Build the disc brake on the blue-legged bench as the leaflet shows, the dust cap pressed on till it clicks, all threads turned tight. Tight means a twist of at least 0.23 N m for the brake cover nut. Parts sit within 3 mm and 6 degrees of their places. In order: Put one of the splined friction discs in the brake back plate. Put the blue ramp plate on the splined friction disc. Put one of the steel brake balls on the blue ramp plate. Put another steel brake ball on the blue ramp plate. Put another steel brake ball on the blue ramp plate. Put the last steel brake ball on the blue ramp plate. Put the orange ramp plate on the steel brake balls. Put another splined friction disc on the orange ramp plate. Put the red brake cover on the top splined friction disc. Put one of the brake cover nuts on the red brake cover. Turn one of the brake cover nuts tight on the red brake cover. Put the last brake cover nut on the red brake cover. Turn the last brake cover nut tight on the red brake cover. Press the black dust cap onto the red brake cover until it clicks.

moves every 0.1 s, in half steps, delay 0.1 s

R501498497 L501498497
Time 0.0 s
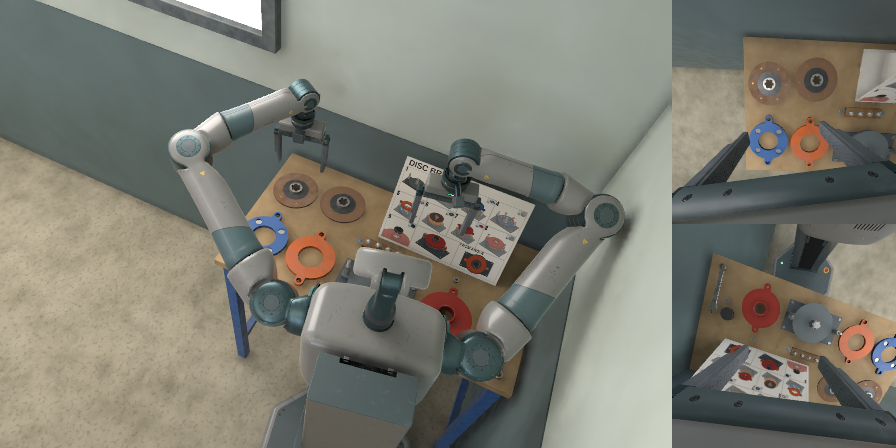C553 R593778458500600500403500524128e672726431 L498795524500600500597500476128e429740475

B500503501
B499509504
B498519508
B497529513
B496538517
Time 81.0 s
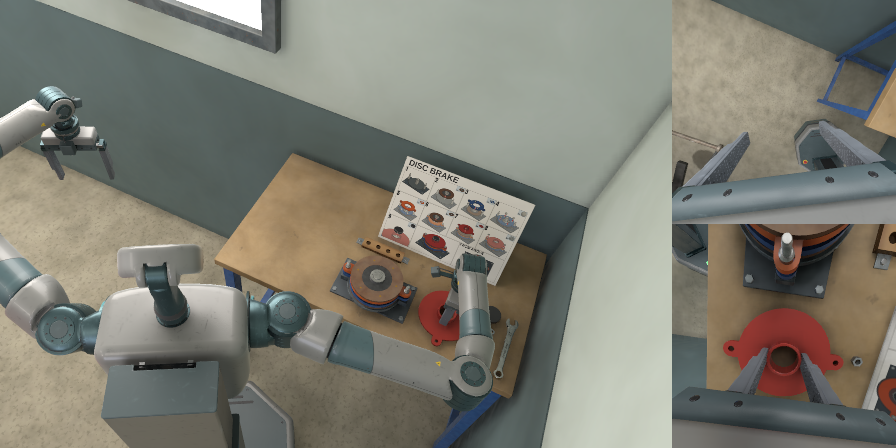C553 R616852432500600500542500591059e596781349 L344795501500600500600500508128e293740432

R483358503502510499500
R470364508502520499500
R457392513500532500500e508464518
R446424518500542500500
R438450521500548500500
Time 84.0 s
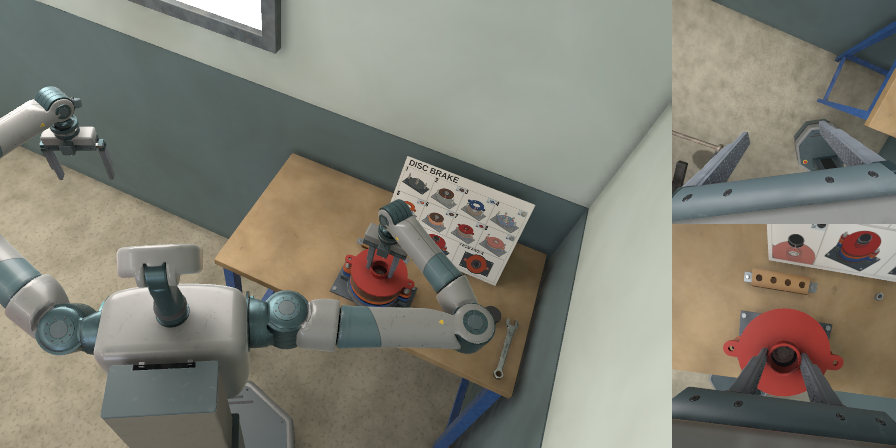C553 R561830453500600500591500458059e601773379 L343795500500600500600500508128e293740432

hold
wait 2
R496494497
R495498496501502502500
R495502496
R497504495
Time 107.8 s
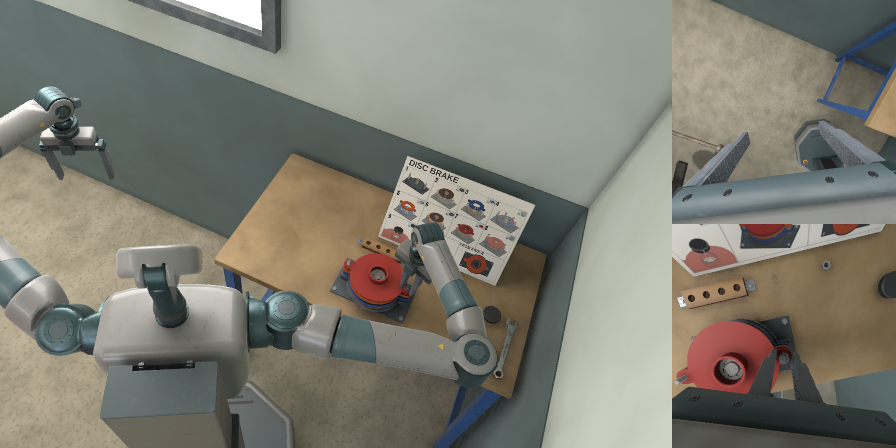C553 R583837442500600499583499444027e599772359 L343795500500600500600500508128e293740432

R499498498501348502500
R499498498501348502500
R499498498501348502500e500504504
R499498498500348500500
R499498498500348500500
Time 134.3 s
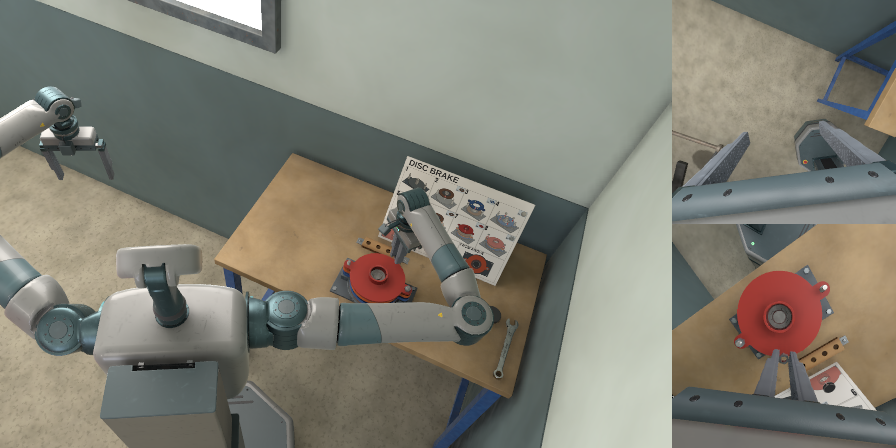C553 R570829464501600500449501586018e601772386 L343795500500600500600500508128e293740432

R394498495501412502500
R396498494499414503500
R396498494499414503500
R397498495498416501500
R403502494500420500500
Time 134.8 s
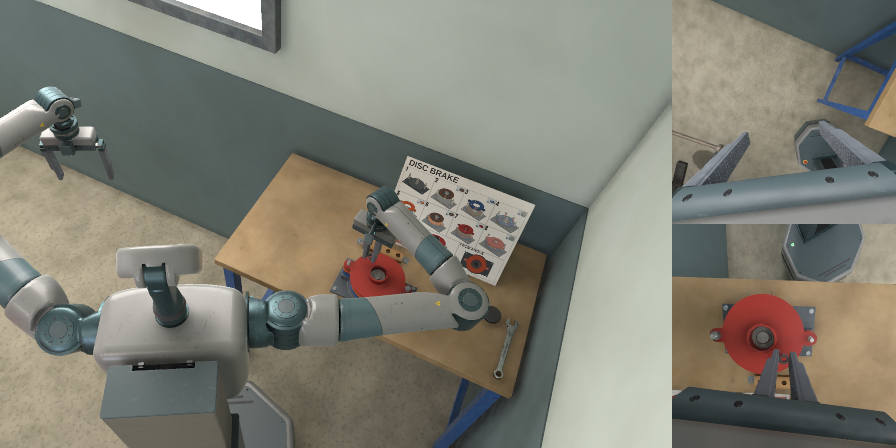C553 R552829463501600500412501547018e601773394 L343795500500600500600500508128e293740432

R422508495500436500500
R445514496501454502500
R469514497
R485512497
hold
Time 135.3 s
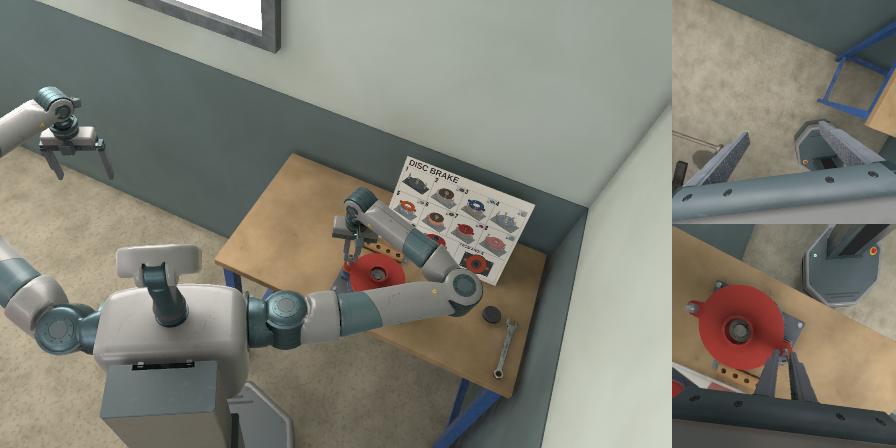C553 R539831463500600500401500512018e599774403 L343795500500600500600500508128e293740432

R498504497
R499502498
R499502498
hold
hold
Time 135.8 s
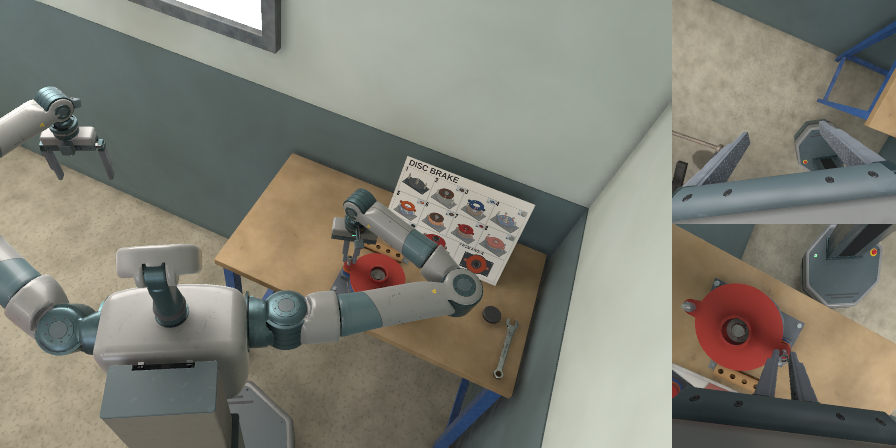C553 R539833463500600500401500511018e599774404 L343795500500600500600500508128e293740432

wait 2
R500502496500498500500
R501506493
R500510491499496498500
R499512494
R500514496
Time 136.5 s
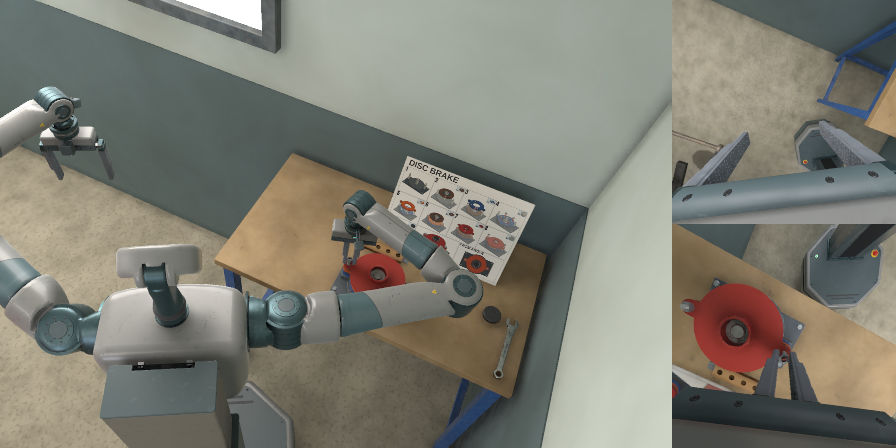C553 R539834462500600500401500510018e599774403 L343795500500600500600500508128e293740432

R499514498500500500500
R499514498
R499512498
R499510498
hold
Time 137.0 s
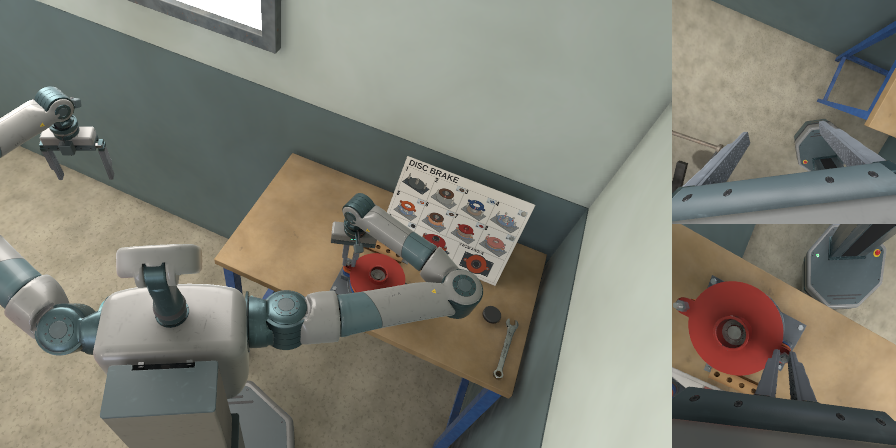C553 R539837462501600500400500510016e599775403 L343795500500600500600500508128e293740432

hold
R499498498
hold
hold
hold
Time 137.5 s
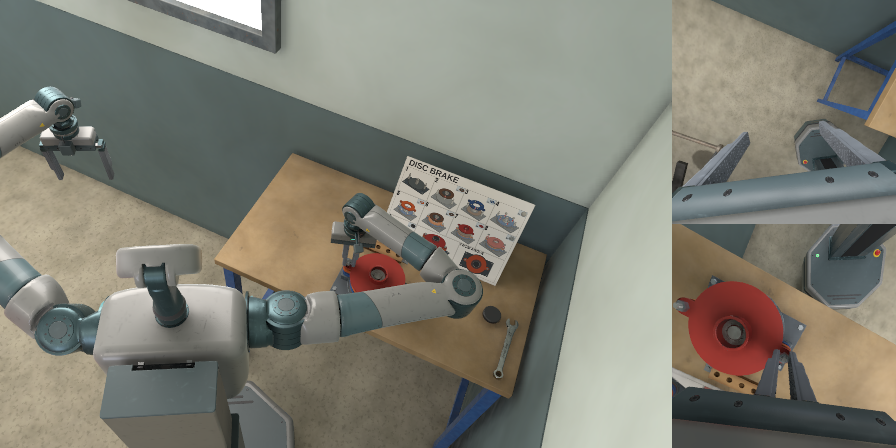C553 R539837462501600500400501510016e599775403 L343795500500600500600500508128e293740432

hold
hold
R500498496500500500490
hold
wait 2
R498498497500520500500
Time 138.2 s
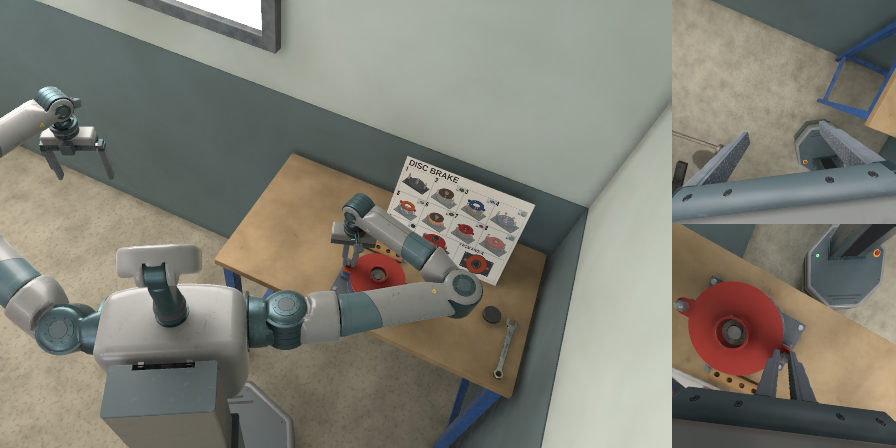C553 R539837462501600500400501510016e599775403 L343795500500600500600500508128e293740432

R498500497500564500500
R496500497500606500500
R496500497500634500500
R495500498500646500500
R496500500500650500500
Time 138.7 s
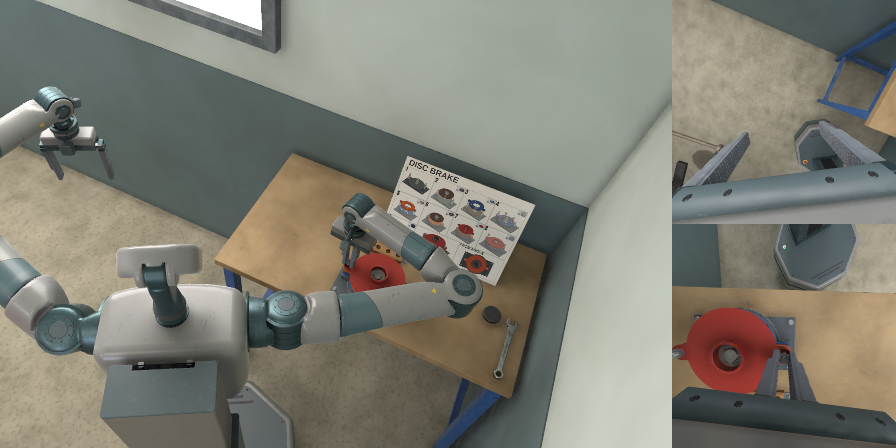C553 R538837462500600500420500561016e599775403 L343795500500600500600500508128e293740432

R496500500500652500500
R497500502500652500500
R497500502500652500500
R497500504500652500500
R497500504500652500500
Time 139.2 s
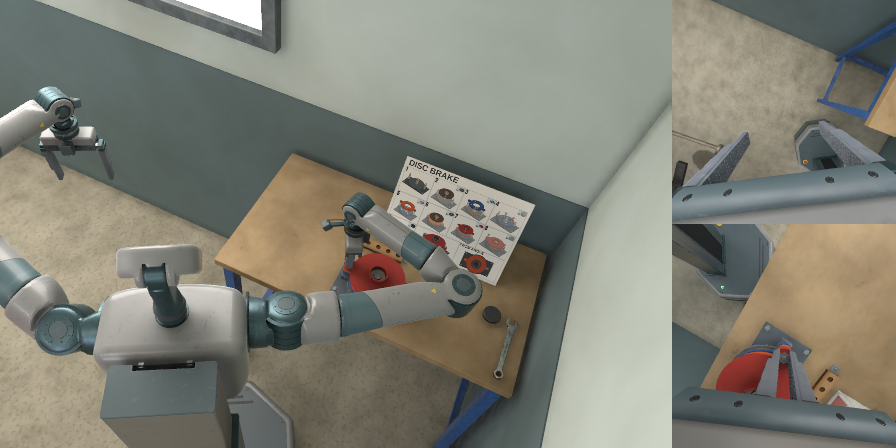C553 R538837463500600500512500599016e599775404 L343795500500600500600500508128e293740432

R499500503500652500500
R500500504500652500500
R500500504500652500500
R502500503500652500500
R502500503500652500500
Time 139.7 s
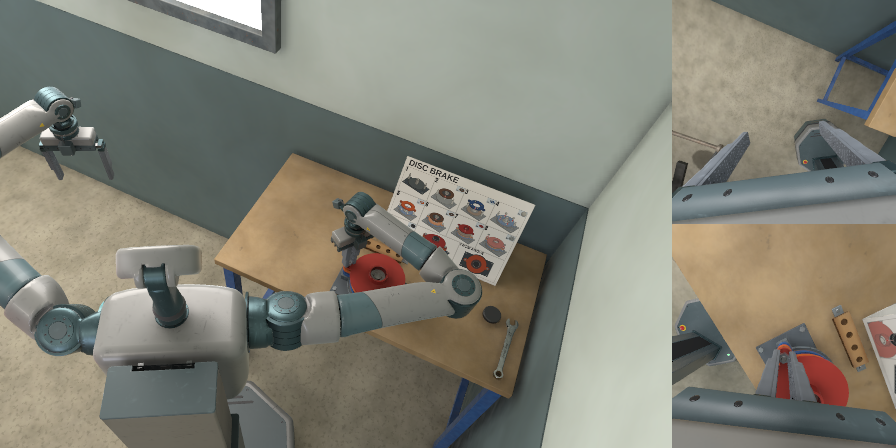C553 R539837463499600499595501530016e599776404 L343795500500600500600500508128e293740432

R504500503500652500500
R504500503500652500500
R504500503502652499500
R504500500502652499500
R504500500501652497500
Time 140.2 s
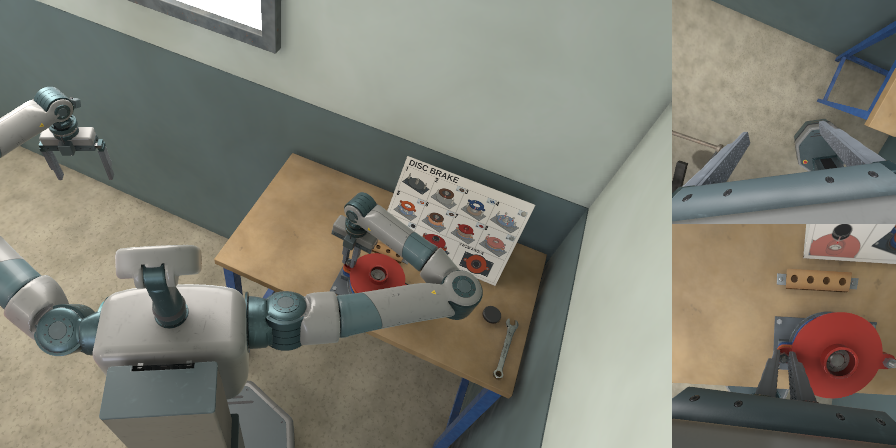C553 R539837463499600500581501441016e599776403 L343795500500600500600500508128e293740432

R503500498501652497500
R503500498501652497500
R503500498499652498500
R503500496499632498500
R503498498499588498500
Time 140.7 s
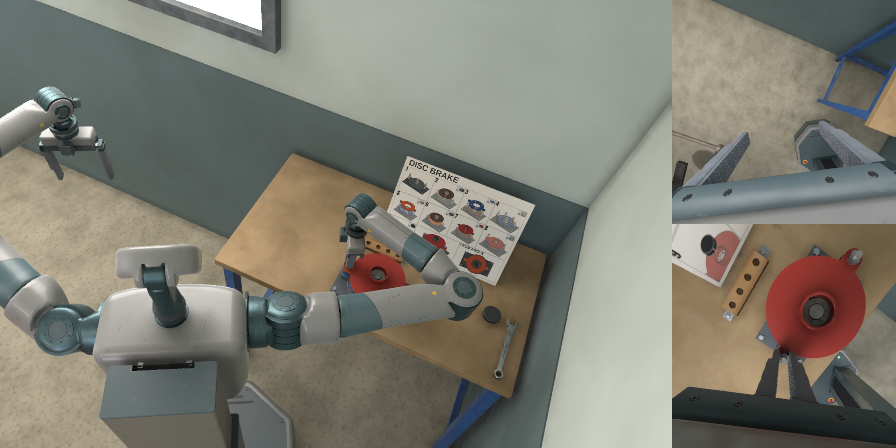C553 R539837463499600501491501400016e599775402 L343795500500600500600500508128e293740432

R503498498499546498511
hold
hold
hold
R498498497502480499500
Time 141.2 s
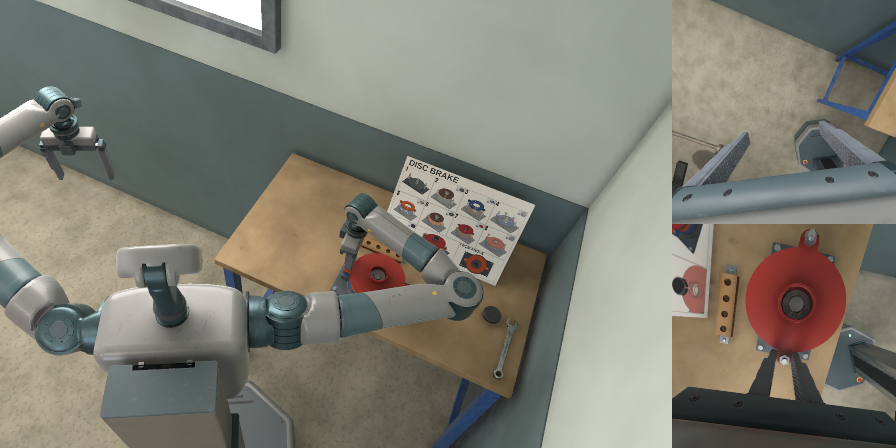C553 R540837463500600500463500407027e599775402 L343795500500600500600500508128e293740432

R497498499500436500500e499494503 Le504500503
R497498499500394500500
R497498499500362500500
R499498498500344500500
R499498498500344500500
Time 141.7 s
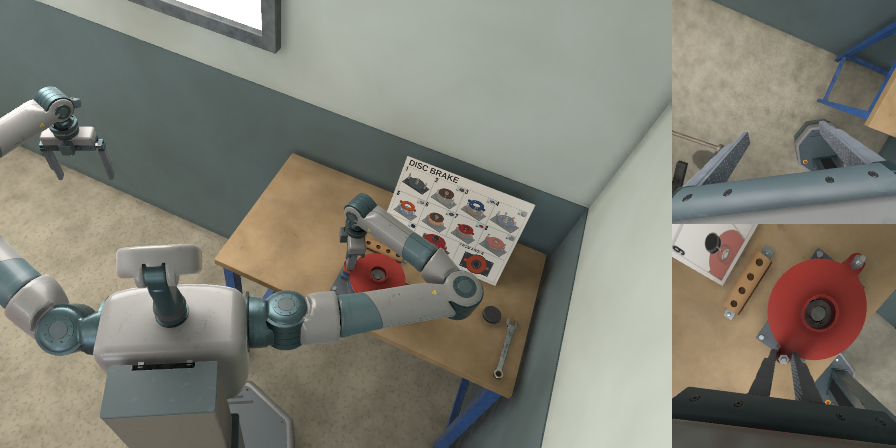C553 R539837463500600500516500401027e599775402 L343795500500600500600500508128e293740432

R499498498500346500500
R499498498500348500500
R499498498500348500500
R499498498500350500500
R498498497500350500500
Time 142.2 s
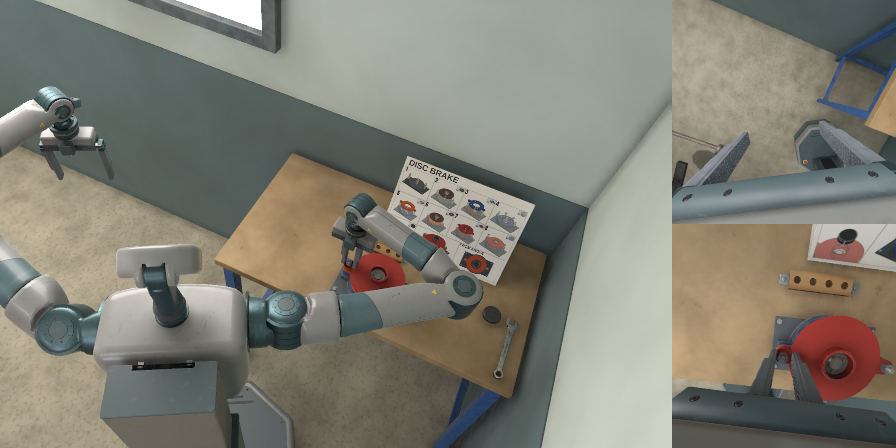C553 R539837463500600500597500475027e599775403 L343795500500600500600500508128e293740432

R498498497500350500500
R497498499500348500500
R497498499500348500500
R497498499498348501500
R499498498498348501500
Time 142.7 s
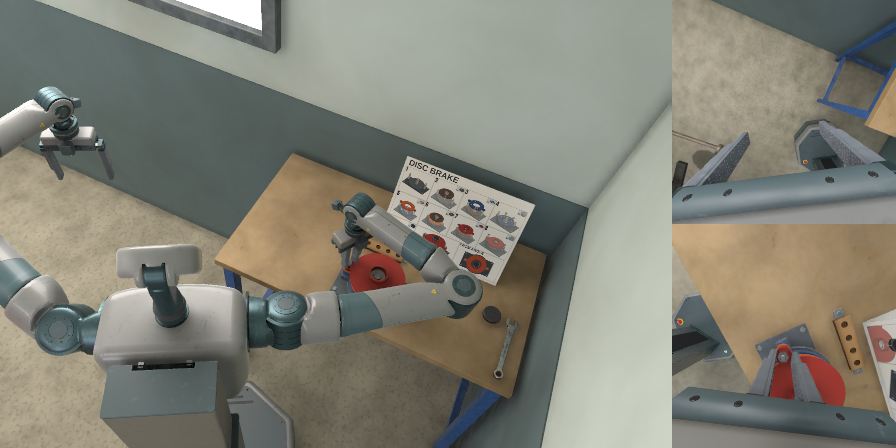C553 R539837463500600499571500570027e599775403 L343795500500600500600500508128e293740432

R499500498498348501500
R499500498501350502500
R499498498501350502500
R499498498500350500500
R499498498500348500500
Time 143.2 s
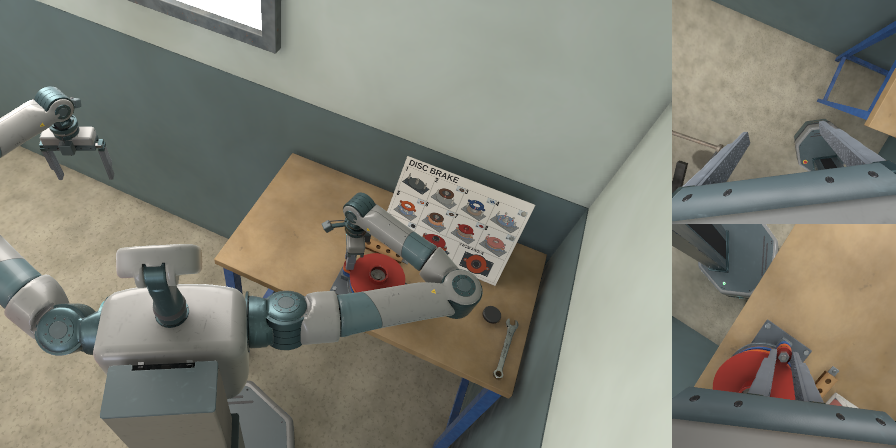C553 R539837463500600500476500597027e599776403 L343795500500600500600500508128e293740432

R497498499500348500500e499498507
R497498499500348500500
R497498499500348500500
R499498498500348500500
R499498498500362500500
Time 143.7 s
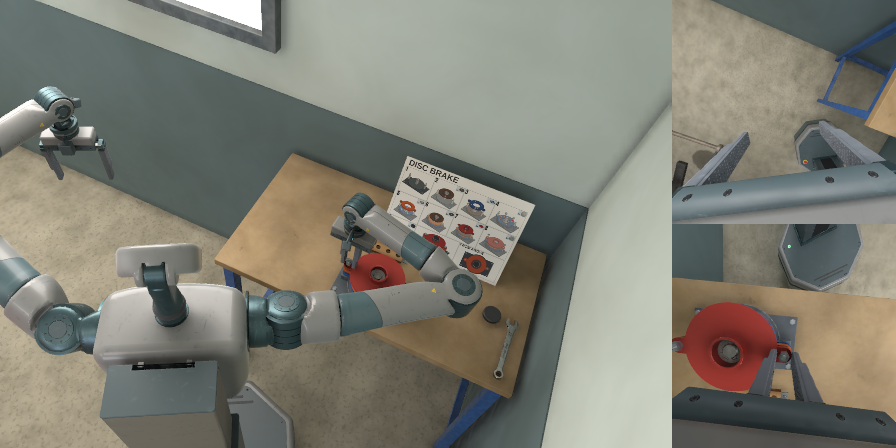C553 R539837463501600500407500537027e599775404 L343795500500600500600500508128e293740432

R499498498500404500500
R499498498500448500481
hold
hold
hold
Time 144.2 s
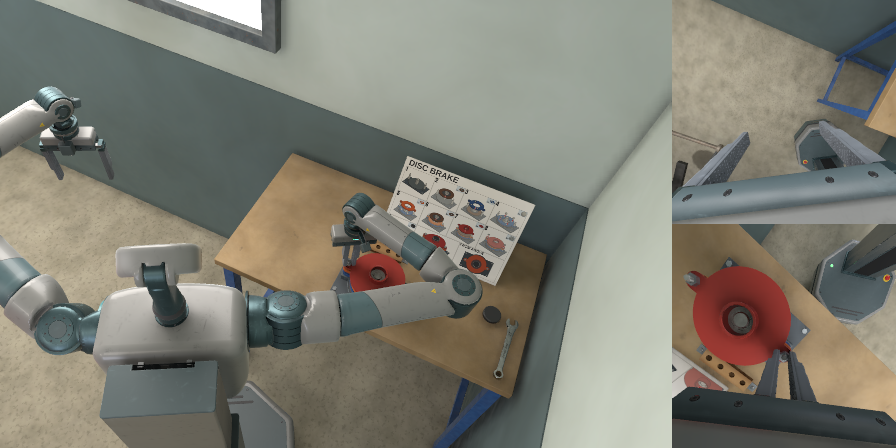C553 R539837463500600500401500486016e599775403 L343795500500600500600500508128e293740432

hold
hold
R499498498500546500500
R501498497500592500500
R499498498500630500500
R499498498500644500500
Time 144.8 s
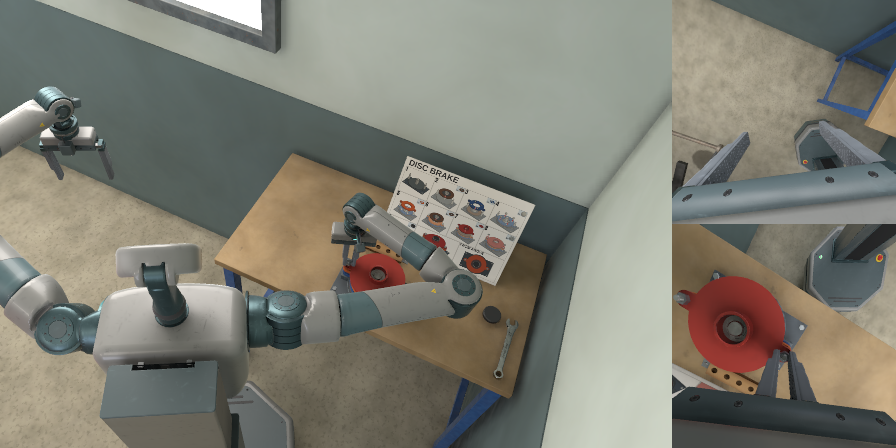C553 R539837463500600500401500514016e599775403 L343795500500600500600500508128e293740432

R499498498500650500500
R499498498500650500500
R497498499500652500500
R497498499500652500500
R497498499500652500500
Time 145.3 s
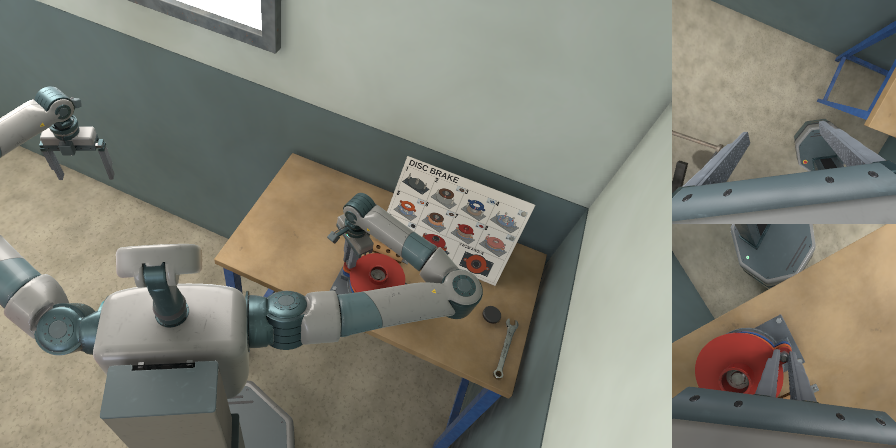C553 R539837463500600500460500592016e599776403 L343795500500600500600500508128e293740432

R497498499500652500500
R496498500500652500500
R496498500500652500500
R497498502500650500500
R497498502500650500500
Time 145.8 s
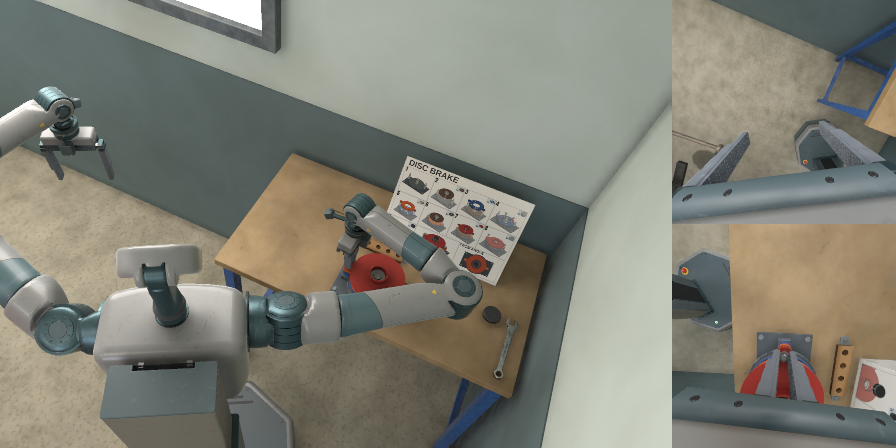C553 R539837462500600499567501574016e599776403 L343795500500600500600500508128e293740432

R497498502500652500500
R497498504502652499500
R497498504502652499500
R497498504502652499500
R500498504502652499500
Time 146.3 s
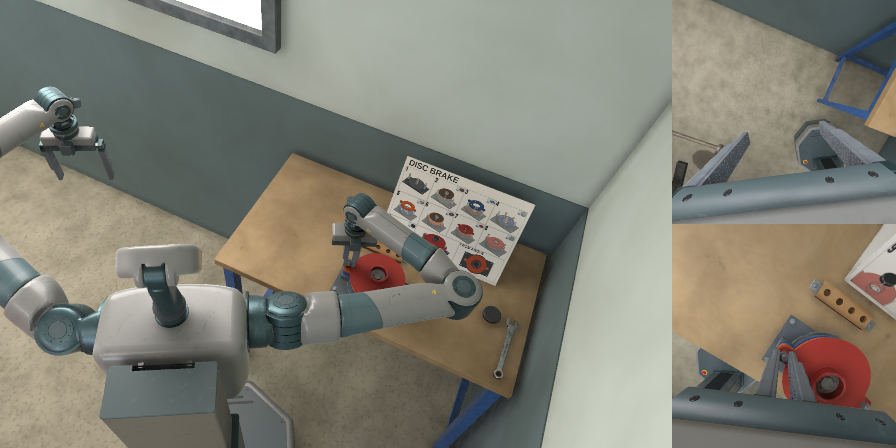C553 R539837462499600499599501490016e599776403 L343795500500600500600500508128e293740432

R500498504502652499500
R500498504501652497500
R500498504501652497500
R502498503501652497500e498496505 Le501502502
R502498503501652497500
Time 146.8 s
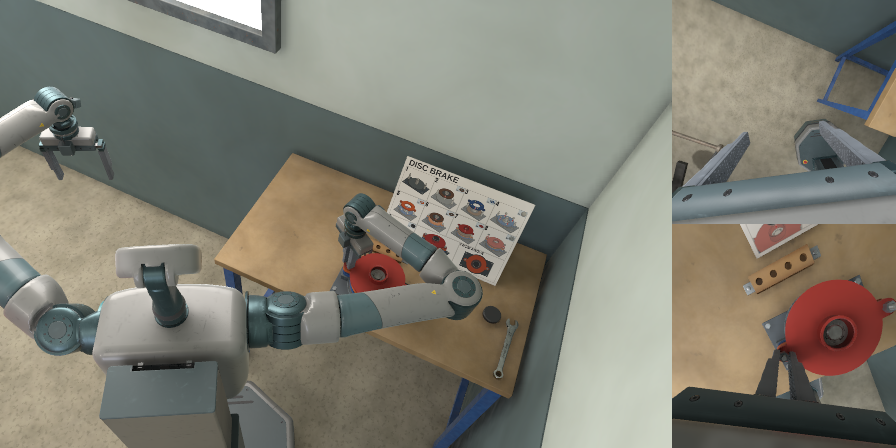C553 R538837463499600500542500409016e599776403 L343795500500600500600500508128e293740432

R502498503501650497500
R503498501501616497500
R503498501502570499511
hold
hold
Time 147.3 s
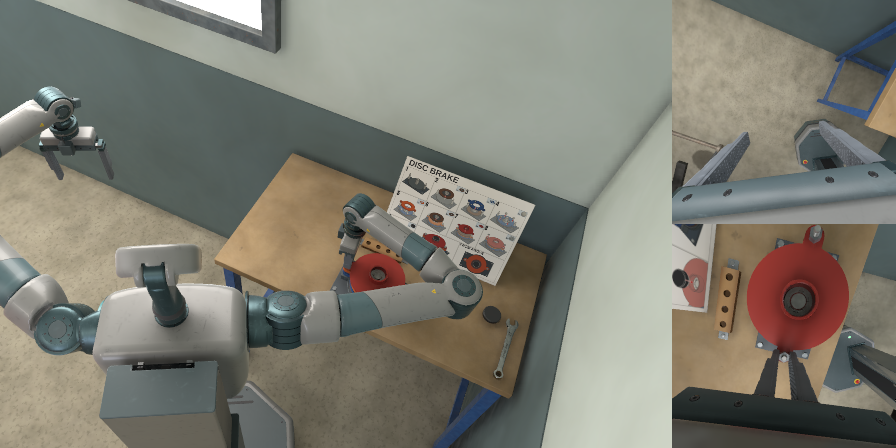C553 R539837463499600501463500407027e599775403 L343795500500600500600500508128e293740432

hold
R499498498499498498500
R499498498499462498500
R499498498500418500500
R499498498500380500500
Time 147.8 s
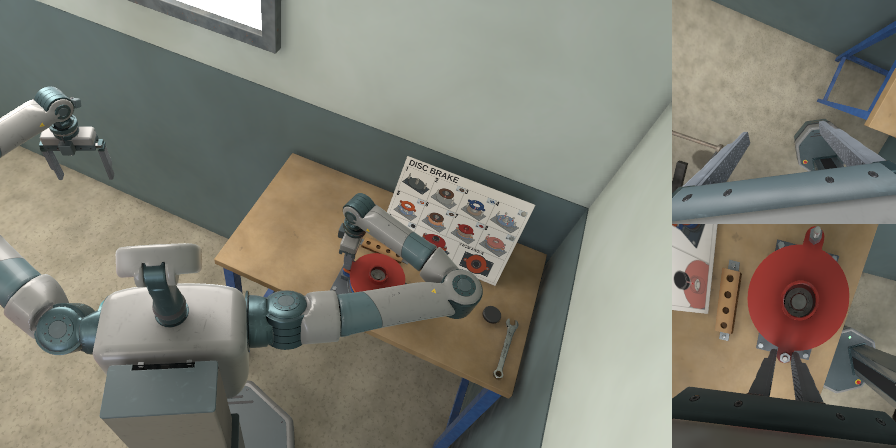C553 R539837463500600500478500403027e599775403 L343795500500600500600500508128e293740432

R498498497500360500500
R498498497500352500500
R498498497500350500500
R499498498500350500500
R499498498500350500500
